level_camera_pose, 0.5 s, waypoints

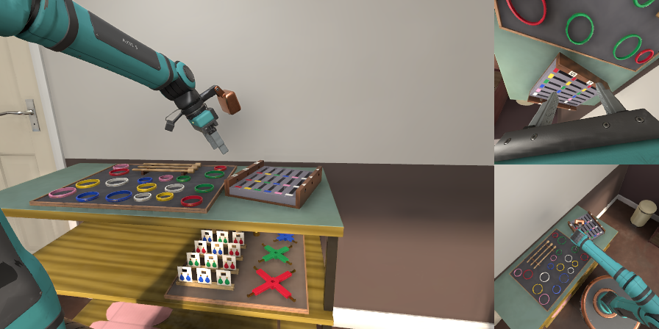R -90 167 809, 45 87 22, -43 0 90, 71. Camera 314, -1 27 96, 100 3 0
R477542452545587522457500590071

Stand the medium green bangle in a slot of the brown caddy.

R468556454569571488518500598071
